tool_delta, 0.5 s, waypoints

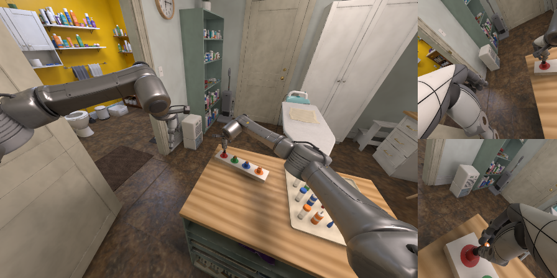R 102 558 706, 0 100 3, 6 -3 100, 4, tips 17 39 134, 26 57 135, 7 62 135, -12 46 60. L -142 324 483, 0 100 0, 8 0 -100, 104, tips 9 10 133, 25 -112 135, 6 -113 135, -11 -113 131. Base. Camera 662, 0 57 82, 100 0 0

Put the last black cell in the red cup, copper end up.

R500499502500500500496t498512496i500498499m499490496r500500500 L501500500 B500500500
